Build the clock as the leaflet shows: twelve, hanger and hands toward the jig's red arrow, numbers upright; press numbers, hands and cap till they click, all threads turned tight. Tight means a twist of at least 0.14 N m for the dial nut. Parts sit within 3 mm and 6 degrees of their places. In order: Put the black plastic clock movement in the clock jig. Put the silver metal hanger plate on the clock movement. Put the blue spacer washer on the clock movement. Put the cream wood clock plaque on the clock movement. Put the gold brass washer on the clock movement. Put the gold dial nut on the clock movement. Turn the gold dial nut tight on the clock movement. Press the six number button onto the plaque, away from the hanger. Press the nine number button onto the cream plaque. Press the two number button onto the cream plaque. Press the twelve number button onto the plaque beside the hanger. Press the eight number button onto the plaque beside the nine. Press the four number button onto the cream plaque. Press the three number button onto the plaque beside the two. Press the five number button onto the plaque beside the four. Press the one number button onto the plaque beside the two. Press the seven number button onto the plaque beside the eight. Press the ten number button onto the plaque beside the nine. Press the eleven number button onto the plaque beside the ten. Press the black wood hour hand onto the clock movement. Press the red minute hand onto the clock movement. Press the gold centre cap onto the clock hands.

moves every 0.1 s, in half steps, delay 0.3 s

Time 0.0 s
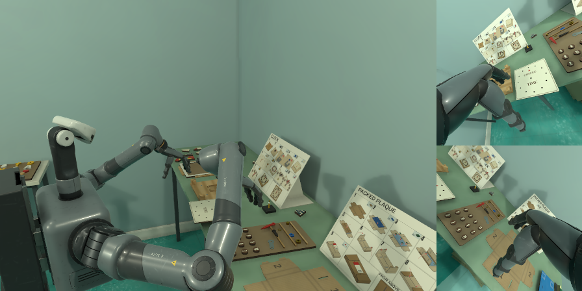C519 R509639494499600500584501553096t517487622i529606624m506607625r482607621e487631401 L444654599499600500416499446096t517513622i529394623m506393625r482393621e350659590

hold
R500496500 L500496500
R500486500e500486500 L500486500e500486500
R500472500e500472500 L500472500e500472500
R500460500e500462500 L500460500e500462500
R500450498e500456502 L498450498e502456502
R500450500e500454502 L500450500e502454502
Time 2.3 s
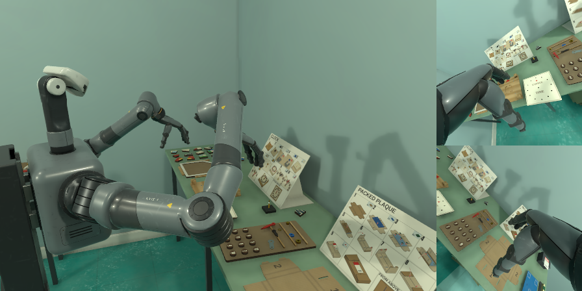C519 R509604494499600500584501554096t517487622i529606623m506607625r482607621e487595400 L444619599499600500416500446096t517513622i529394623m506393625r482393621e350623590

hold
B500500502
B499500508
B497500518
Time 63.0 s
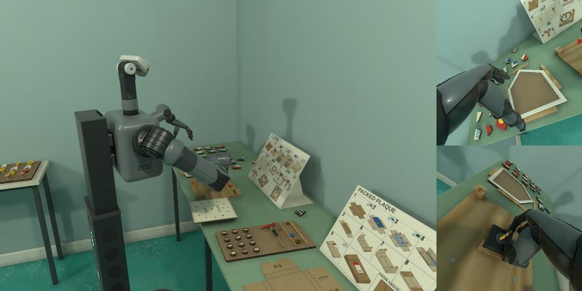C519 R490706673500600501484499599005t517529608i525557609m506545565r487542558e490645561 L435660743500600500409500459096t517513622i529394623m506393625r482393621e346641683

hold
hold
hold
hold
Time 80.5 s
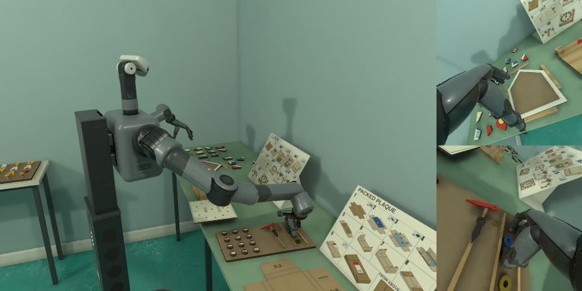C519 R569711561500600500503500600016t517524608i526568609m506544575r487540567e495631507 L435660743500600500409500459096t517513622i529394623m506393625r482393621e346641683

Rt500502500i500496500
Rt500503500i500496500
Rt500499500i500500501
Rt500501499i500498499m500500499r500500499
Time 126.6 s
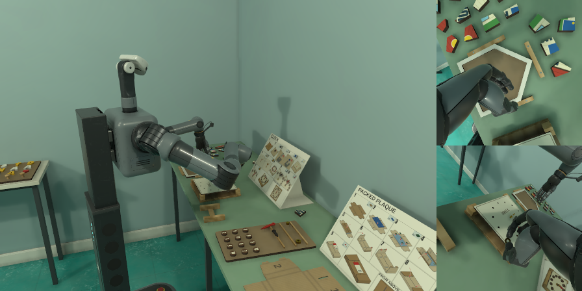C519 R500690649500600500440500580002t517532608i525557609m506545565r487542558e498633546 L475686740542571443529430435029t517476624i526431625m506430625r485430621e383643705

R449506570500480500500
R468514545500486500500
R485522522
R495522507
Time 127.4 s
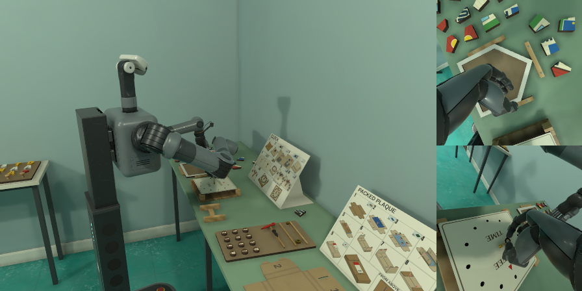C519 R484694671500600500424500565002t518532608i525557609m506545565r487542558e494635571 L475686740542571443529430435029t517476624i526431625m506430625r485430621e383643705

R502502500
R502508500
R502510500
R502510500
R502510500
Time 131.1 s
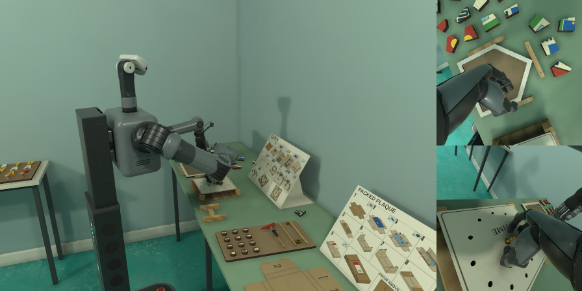C519 R485703671500600500424500565018t518523608i526570609m506544572r487540565e492638572 L475686740542570443529430435029t517476624i526431625m506430625r485430621e383643705

Rt500499499
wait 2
R500496500t500500501
R500492500
R500484500
R500474500
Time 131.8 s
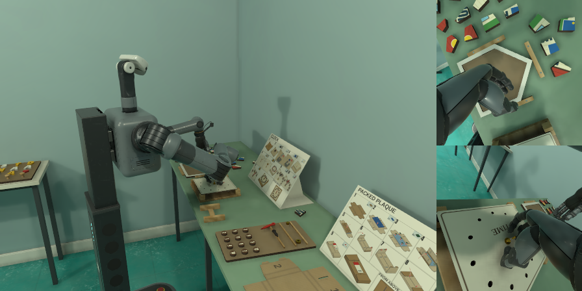C519 R485703671500600500424500565018t517522607i526570609m506543575r487540567e492638572 L475686740542571443529430435029t517476624i526431625m506430625r485430621e383643705

R500466500
R500462498
R506458487500502500500
R518458471500506500500
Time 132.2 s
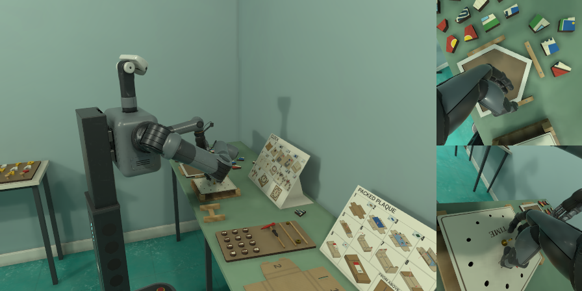C519 R485698671500600500424500565018t517522608i526570609m506543575r487540567e493636571 L475686740542570443529430435029t517476624i526431625m506430625r485430621e383643705

R540472442500514500500
R561488413500520500500
R573498397500524500500
R574500393500524502500e508486396
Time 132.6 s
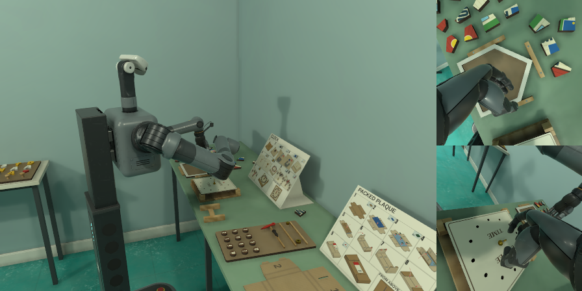C519 R489690665500600500428500569018t517522608i526570609m506543575r487540567e496634563 L475687740542570443528430435029t517476624i526431625m506430625r485430621e383643705

R572502395498524502500
R571500397498524500500
R573500397498524500500
R572500395500524500500
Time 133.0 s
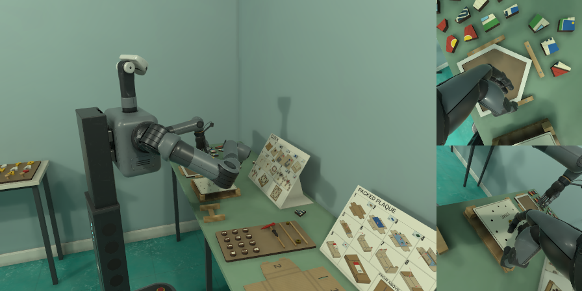C519 R505689642500600501441499581018t517522608i526570609m506543575r487540567e498632539 L475686740542570443528430435029t517476624i526431625m506430625r485430621e383643705

R572500395500526500500
R571500397498524500500
R571500397498524500500e482466440
R573500397500524500500
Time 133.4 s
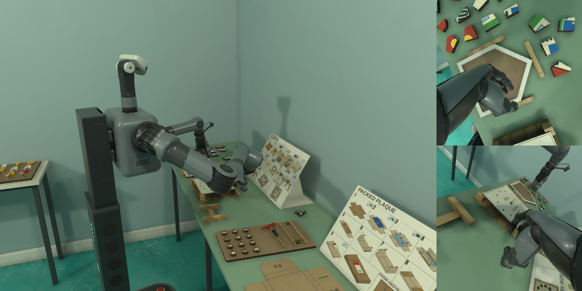C519 R521689620500600501458499591018t517522608i526570609m506543575r487540567e494628520 L475686740542570443528430435029t517476624i526431625m506430625r485430621e383643705

R573500397500524500500
R572500395498524500500
R572500395498526500500
R573500397500526500500
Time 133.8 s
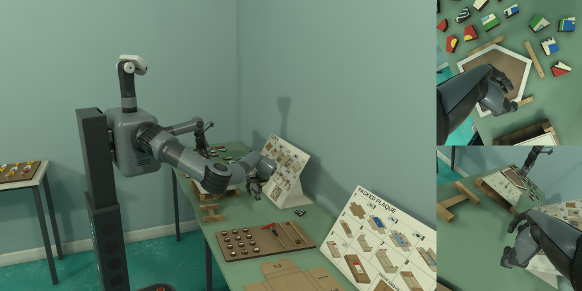C519 R536689597500600501475499597018t517522608i526570609m506543575r487540567e489621509 L475686740542570443528430435029t517476624i526431625m506430625r485430621e383643705

R573500397500524500500e492482483
R572500395498524500500e497484490
R571500397498524500500e497494496
R571502397500524500500e503500504
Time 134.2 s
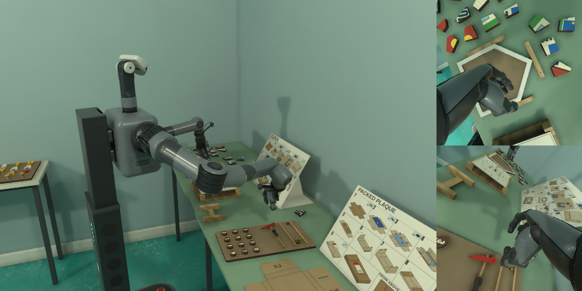C519 R552689574500600501494499600018t517522608i526570609m506543575r487540567e486617503 L475686740542570443528430435029t517476624i526431625m506430625r485430621e383643705

R569514400500524500500
R566528408500524498500
R544554437498516498500
R520570471
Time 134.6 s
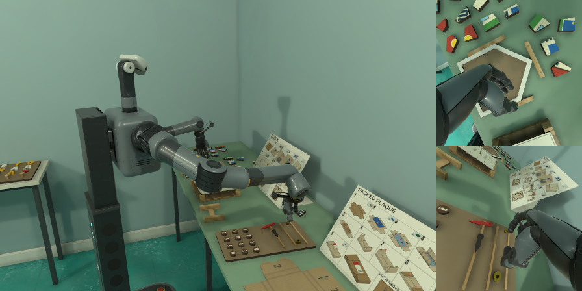C519 R568690552500600501513499599018t517522608i526570609m506543575r487540567e487617504 L475686740542571443528430435029t517476624i526431625m506430625r485430621e383643705

R505566493498502500500
R500548500
R498528500
hold
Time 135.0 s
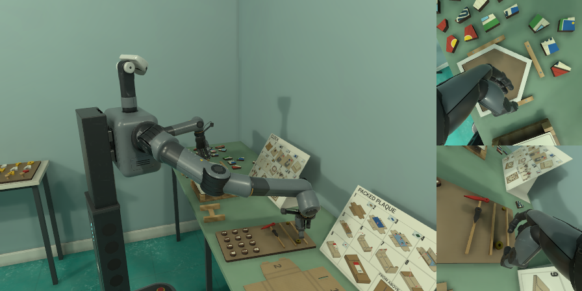C519 R574703543500600501520500598018t517522608i526570609m506543575r487540567e490625512 L475686740542571443529430435029t517476624i526431625m506430625r485430621e383643705

hold
hold
R500512500
R500524500
R498524502
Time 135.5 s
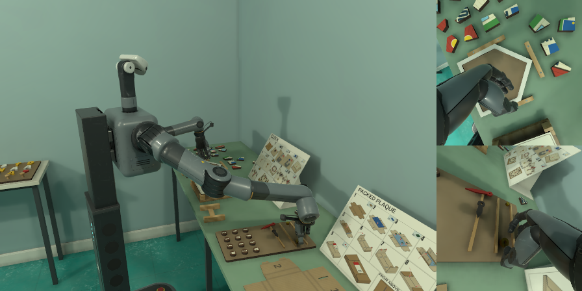C519 R574707543500600500520500598018t517522608i526570609m506543575r487540567e490627514 L475686740542571443529430435029t517476624i526431625m506430625r485430621e383643705

R498516500
R500508498
hold
hold
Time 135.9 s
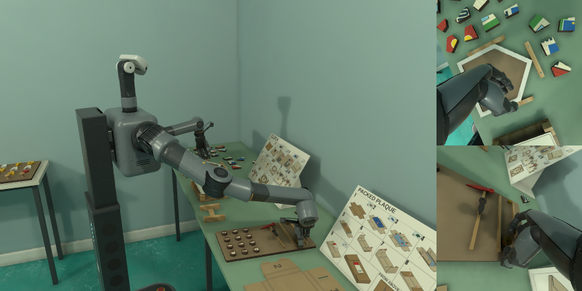C519 R574711543500600500520500598018t517522608i526570609m506543575r487540567e491629516 L475686740542571443529430435029t517476624i526431625m506430625r485430621e383643705

hold
Rt500505500i500495500
hold
hold
Ri500495500
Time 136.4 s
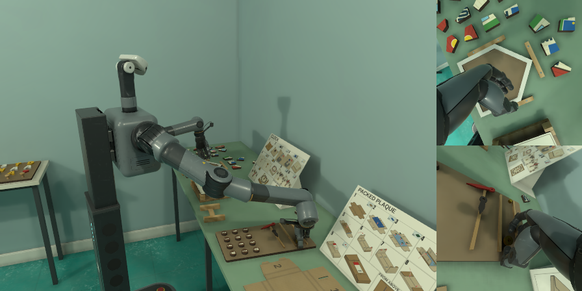C519 R574711543500600500520500598017t517523608i526569609m506543575r487540567e491629517 L475686740542570443528430435029t517476624i526431625m506430625r485430621e383643705

hold
Rt500502500i500496500
Rt500503500i500496500
Rt500503500i500500501
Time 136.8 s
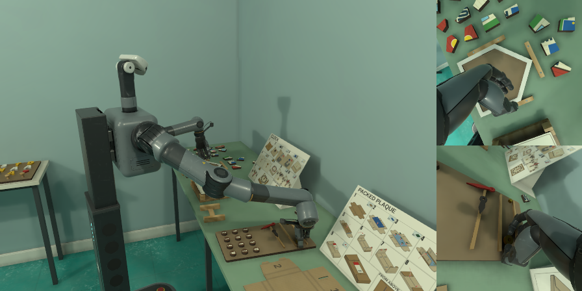C519 R574711543500600500520500598009t517527607i525563609m506543575r487540567e491629517 L475686740542570443528430435029t517476624i526431625m506430625r485430621e383643705

Rt500500499i500499500
Rt501502499i500497498m500500497r500500497
hold
Rt501503499i500496499m500500497r500500497
Rm500500497r500500497
Rm500500497r500500497
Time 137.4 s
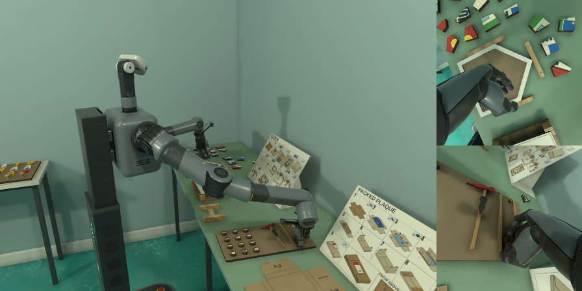C519 R574711543500600500520500598007t517528607i525561608m506543573r487540565e491629517 L475686740542570443529430435029t517476624i526431625m506430625r485430621e383643705

Rm500500497r500500497
hold
Rm500500497r500501498
hold
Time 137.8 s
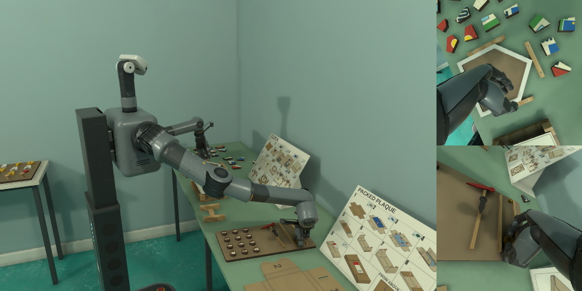C519 R574711543500600500520500598007t518529607i525561609m506544569r487540561e491629517 L475686740542570443529430435029t517476624i526431625m506430625r485430621e383643705

hold
Rt500502499m500501498r500501499
R500500500
R500496500
R498484500
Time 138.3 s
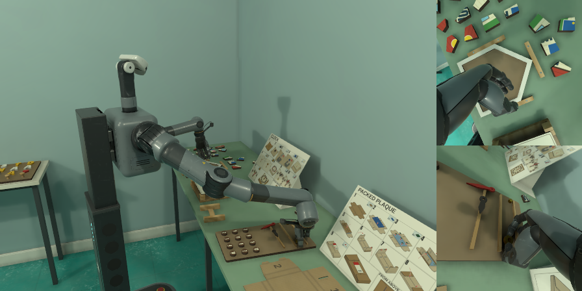C519 R574711543500600500520500598007t518529607i525561609m506544566r487541559e491629517 L475686740542570443529430435029t517476624i526431625m506430625r485430621e383643705

R498470500
R498448500e493470467
R499420504
R485414522502492500500
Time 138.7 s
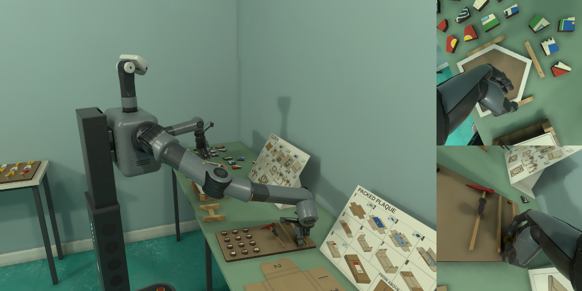C519 R574708543500600500520500598007t517529607i525561609m506545565r487542558e490627514 L475686740542571443529430435029t517476624i526431625m506430625r485430621e383643705

R463430554502478500500
R445458580500466500500
R433482596500460502500e499490496
R427498603500458502500
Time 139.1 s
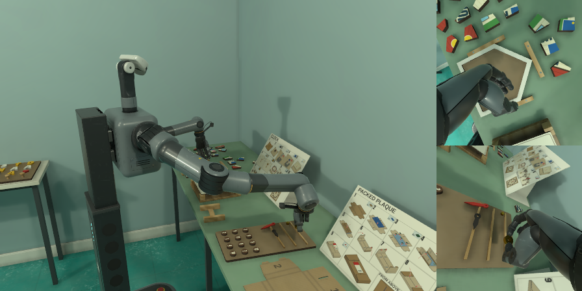C519 R570692549501600500513500599007t517529607i525561609m506545565r487542558e487619505 L475686740542570443528430435029t517476624i526431625m506430625r485430621e383643705

R428500605500456500500
R427500603500456500500
R428500605500458502500
R427500603500458502500e521516537
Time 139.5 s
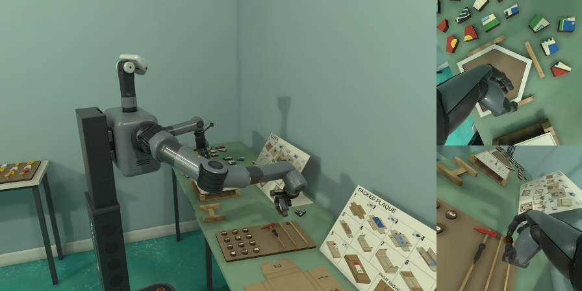C519 R555690570501600500482500598007t517529607i525561609m506545565r487542558e488619506 L475686740542571443529430435029t517476624i526431625m506430625r485430621e383643705

R425500603500458500500
R427500603500458500500
R426500605500458502500
R428498605500458502500
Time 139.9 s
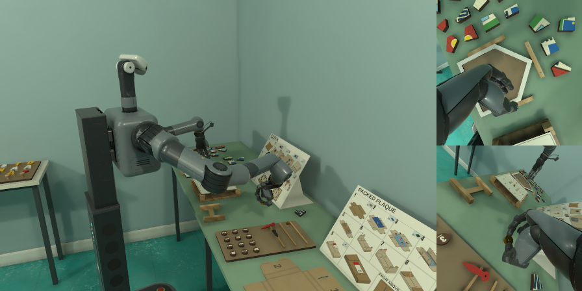C519 R539690593501600500451500587007t517529607i525561609m506545565r487542558e492623513 L475686740542571443529430435029t517476624i526431625m506430625r485430621e383643705

R427500603500458500500
R427500603502458500500e522516584
R427500603502458500500
R427498603500458500500
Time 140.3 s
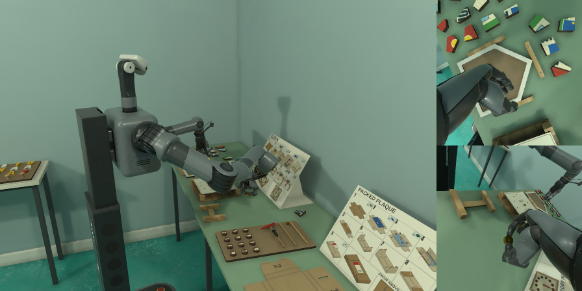C519 R523690616500600500426500567007t517529607i525561609m506545565r487542558e497629528 L475686740542571443529430435029t517476624i526431625m506430625r485430621e383643705

R425500603500458500500
R425500603500458500500
R425498603500458500500
R427498603500458500500
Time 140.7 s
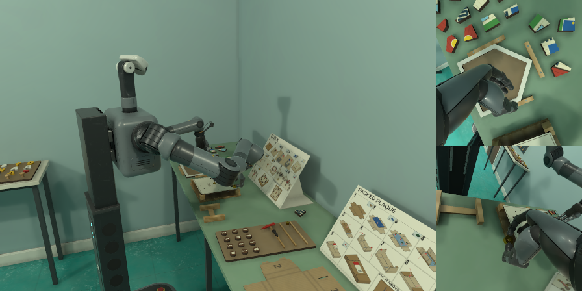C519 R507690638500600500408500540007t517529607i525561609m506545565r487542558e499631550 L475686740542571443529430435029t517476624i526431625m506430625r485430621e383643705

R429500601500460500500
R437502587502464500500e460476617
R451506567502470498500
R468514543502482498500
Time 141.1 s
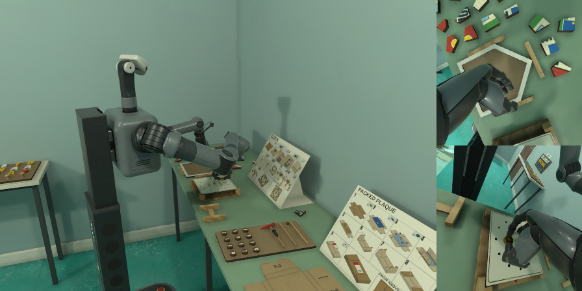C519 R491690661499600500400499509007t517529607i525561609m506545565r487542558e494630578 L475686740542571443529430435029t517476624i526431625m506430625r485430621e383643705

R485524520500492500500t500501500i500495497
R497520506
R500510500
hold
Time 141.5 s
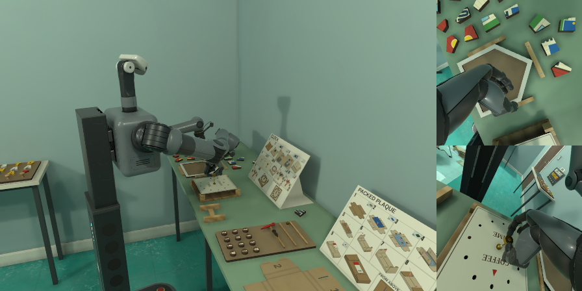C519 R484693671500600500400500494007t517529607i525561609m506545565r487542558e486627594 L475686740542571443529430435029t517476624i526431625m506430625r485430621e383643705

hold
hold
R500502500
R502506500
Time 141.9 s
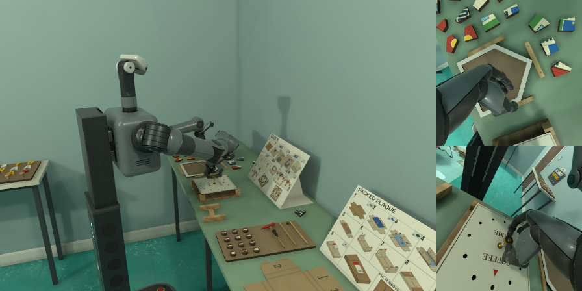C519 R484694671500600500400500494007t517529608i525561609m506545565r487542558e485627594 L475686740542571443529430435029t517476624i526431625m506430625r485430621e383643705

R502510500
R500512500
R500512500502500498500
R502510500
R502510500
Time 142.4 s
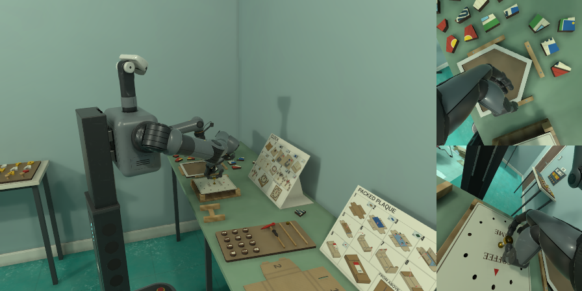C519 R484696671500600500400500494007t517529608i525561609m506545565r487542558e484628595 L475686740542571443529430435029t517476624i526431625m506430625r485430621e383643705

R500512500
R500512500
R500510500
R500510500
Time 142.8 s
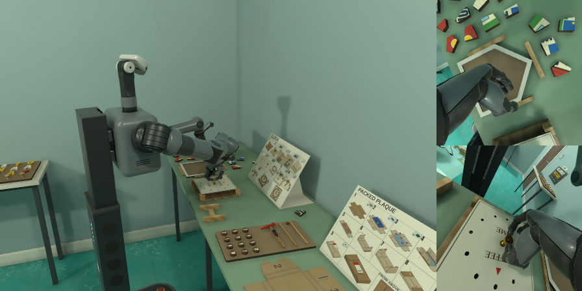C519 R484698671501600501400501494007t517529608i525561608m506545565r487542558e484628595 L475686740542571443529430435029t517476624i526431625m506430625r485430621e383643705

R500512500
R500508500
hold
hold
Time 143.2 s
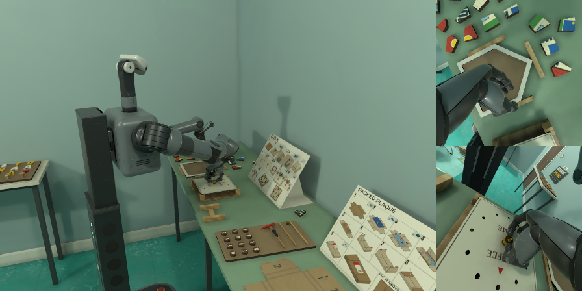C519 R484701671501600501400501494007t517529608i525561608m506545565r487542558e482629596 L475686740542571443529430435029t517476624i526431625m506430625r485430621e383643705

R500500500500518500500
R502502500500540500500
R504502499500566500500e540530426
R504502499498584502500
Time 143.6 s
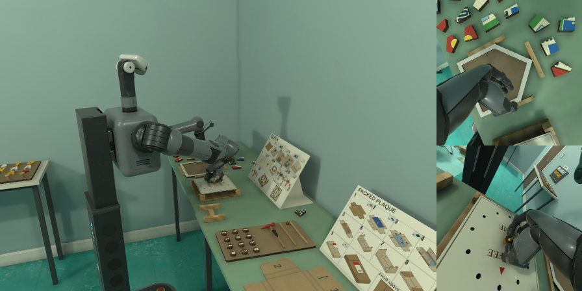C519 R484701672501600501400501495007t517528608i525560608m506545565r487542558e483630595 L475686740542570443529430435029t517476624i526431625m506430625r485430621e383643705

R504502499500594502500
R504504499500598502500
R504504497500598502500
R503502495500598502500
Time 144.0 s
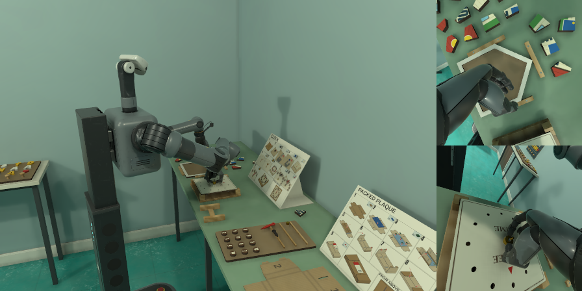C519 R485702672500600499411501546008t517528608i525560608m506545565r487542558e490637577 L475686740542570443528430435029t517476624i526431625m506430625r485430621e383643705

R501504496501598504500
R501504496503598504500
R499502496502598502500
R499502496500598502500
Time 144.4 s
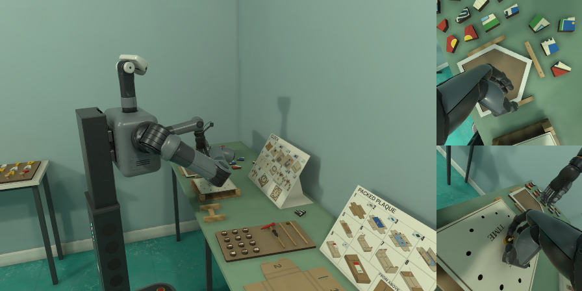C519 R486702671498600498465501594008t516528608i525561608m506545565r487542558e489645561 L475686740542570443528430435029t517476624i526431625m506430625r485430621e383643705

R499504496500594502500
R499504496502590500500
R499504496500576500500
R498502498500558500500t502503499i500496499e463516527
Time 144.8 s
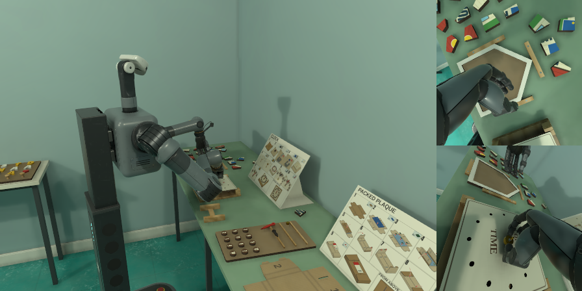C519 R486702671495600501536501593007t516529608i525561608m506545565r487542558e475658558 L475686740542570443529430435029t517476624i526431625m506430625r485430621e383643705

R498502500500534498500
R500502500
hold
hold
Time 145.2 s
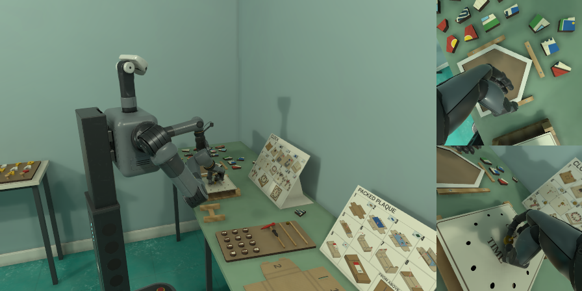C519 R486702670496600504577501564007t517529607i525561609m506545565r487542558e466663562 L475686740542571443528430435029t517476624i526431625m506430625r485430621e383643705

R500502500498518500500e512492511
R500502498500540502500e503492524
R500502498500564502500
R498502498500582500500
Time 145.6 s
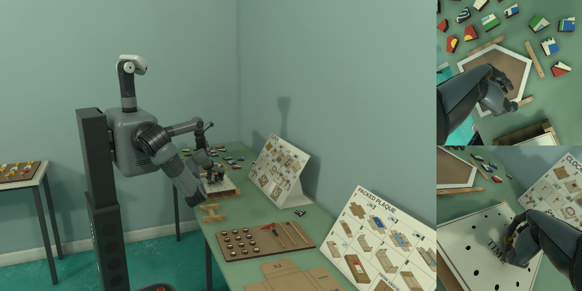C519 R486702670496600504579500561007t517529607i525561609m506545565r487542558e467662563 L475686740542571443529430435029t517476624i526431625m506430625r485430621e383643705

R496502499500590500500e454496573
R494504499498586500500e482478573
R496502499498574500500e501470564
R498502500500558500500e503472552
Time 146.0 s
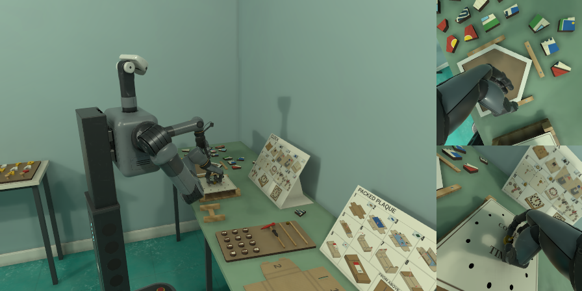C519 R486702670498600506599501514007t517529607i525561609m506545565r487542558e459663575 L475686740542571443529430435029t517476624i526431625m506430625r485430621e383643705

R498502500500532500500
hold
hold
hold
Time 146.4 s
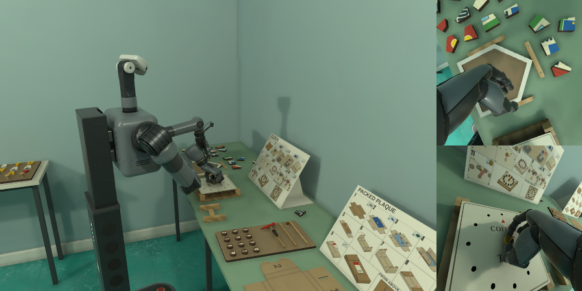C519 R485702670502600506594501465007t517529607i525560608m506545565r487542558e459658585 L475686740542571443529430435029t517476624i526431625m506430625r485430621e383643705

Rt500501500i500498499e508494501
R500502502498496502500t500501500i500499500
R502500502500478500500t500499500i500501500e532496483
R502500502500458500500t500498500i500502500
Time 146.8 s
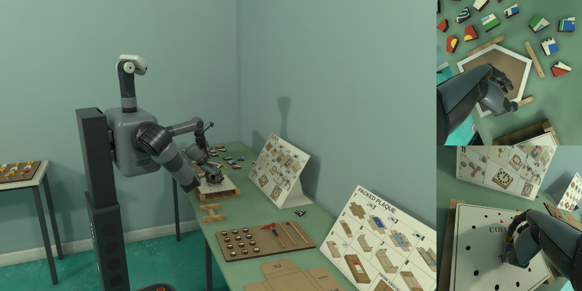C519 R485702670502600506593501463007t517529607i525560608m506545565r487542558e460657585 L475686740542571443529430435029t517476624i526431625m506430625r485430621e383643705

R504500501500430500500t500497501i500502500
R504498501500406500500t500496501i500503500e570492424
R502498500500394500500t500496500i500504500
R502498502500390500500t500498499i500504500m500500503r500499502
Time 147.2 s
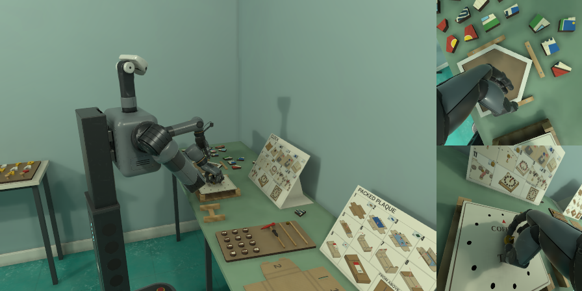C519 R485702670500600506599501485009t517527607i525562609m506545565r487542558e468657578 L475687740542570443529430435029t517476624i526431625m506430625r485430621e383643705

R503498504500390500500t500500499i500503500m500500506r500499505
R501496506500390500500m500499507r500499506
R499498506500388500500i500501500m500500506r500499505
R499498506500390500500m500500504r500500503
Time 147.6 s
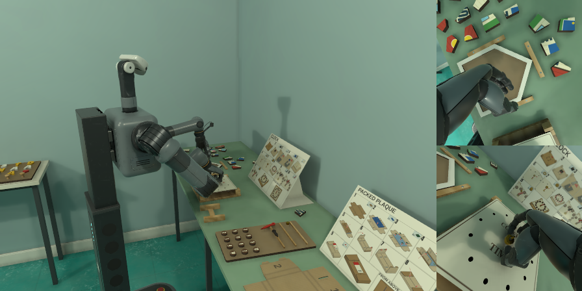C519 R486703670497600503580501560015t517524607i526567609m506544566r487541559e483651562 L475686740542570443528430435029t517476624i526431625m506430625r485430621e383643705

R501496504502402502500m500500503r500500502
R501496504502412502500
R501496506500418500500
R503496506500422500500
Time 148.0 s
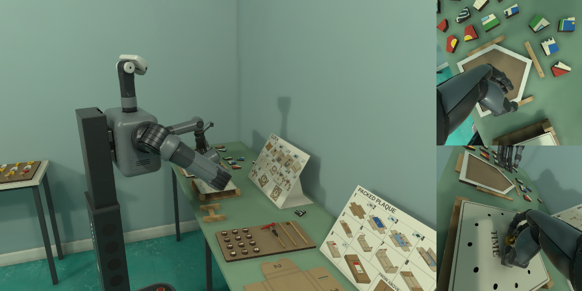C519 R485703671496600499512502599015t517524607i526568609m506544573r487540565e496636559 L475686740542571443529430435029t517476624i526431625m506430625r485430621e383643705

R499496504500422500500
R497498505498414500500
R494498503498404500500
R492496503498398502500
